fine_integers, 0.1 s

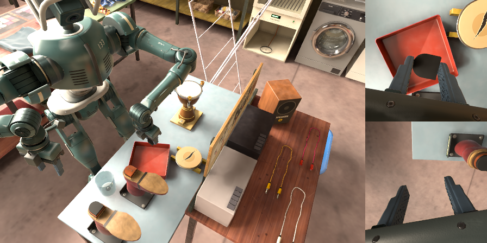R 328 -332 988, 3 -7 -100, 89 45 -1, 55. L 383 47 830, -2 23 -97, 100 6 0, 38. Base. Camera 885 -382 1697, -41 52 -75, 75 66 4
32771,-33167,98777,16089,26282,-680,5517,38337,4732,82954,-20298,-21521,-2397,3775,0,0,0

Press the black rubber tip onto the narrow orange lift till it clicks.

32756,-33159,98777,16092,26288,-667,5517,40513,-1169,85513,-19577,-22248,-2291,2531,3,-5,0
